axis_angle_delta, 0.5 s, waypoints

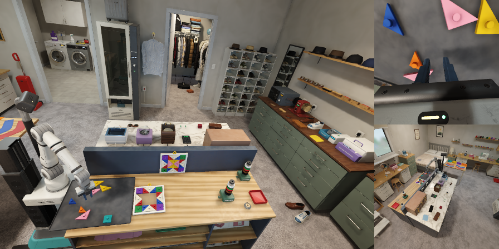R 366 -218 81, 0 2 -100, 84 54 1, 26. Base. Camera 801 -1061 1255, 20 83 -53, 98 -16 13

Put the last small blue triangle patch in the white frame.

position: -11.6 1.3 -1.6; rotation: 0.01 0.03 -1.00 22.4
base: 0.0 0.0 0.0
